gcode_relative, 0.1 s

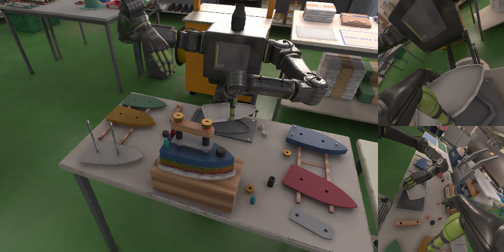R 439 -202 260, -5 2 -100, 41 91 0, 96, tips 15 -12 123, 21 106 124, 4 106 125, -13 107 122, -28 104 102. L 367 54 67, -1 0 -100, 89 46 -1, 96, tips 15 16 122, 20 -109 122, 4 -110 124, -13 -110 120, -28 -103 103. Base. Camera 1199 180 667, -72 -26 -64, -34 94 0

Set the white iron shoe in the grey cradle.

T2 G91 G1 X3.6 Y-2.7 Z0.5 A0.2 B0.1 C-4.0 S95.4
